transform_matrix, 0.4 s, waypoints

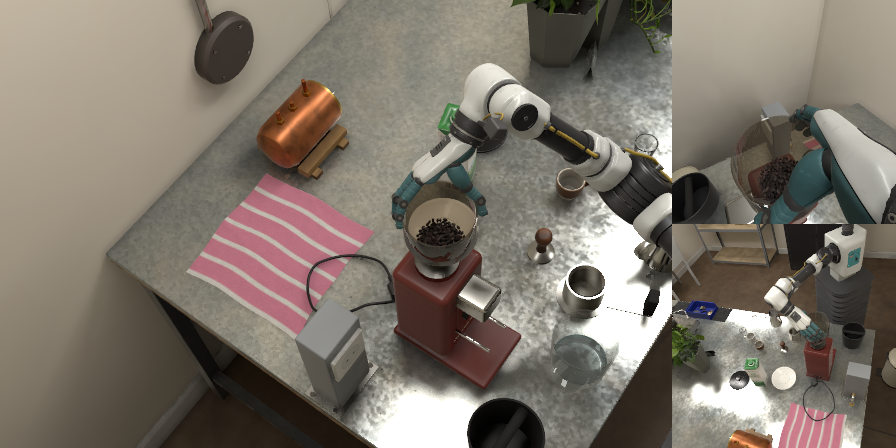R 431 -488 413, 0 57 -82, 100 -1 0, 96, tips 16 -19 119, 22 118 115, 4 115 120, -12 113 118, -29 114 96. Camera 569 232 1629, 3 -52 -85, -99 13 -11
matrix: 0.007 1.000 0.000 0.431 0.823 -0.006 0.568 -0.488 0.568 -0.004 -0.823 0.413; gripper: 0.096; thumb: 0.016 -0.019 0.119; index: 0.022 0.118 0.115; middle: 0.004 0.115 0.120; ring: -0.012 0.113 0.118; little: -0.029 0.114 0.096

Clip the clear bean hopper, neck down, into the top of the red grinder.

matrix: -0.003 1.000 -0.002 0.433 0.820 0.003 0.572 -0.484 0.572 0.000 -0.820 0.412; thumb: 0.014 0.008 0.126; index: 0.021 0.097 0.121; middle: 0.004 0.095 0.123; ring: -0.011 0.111 0.118
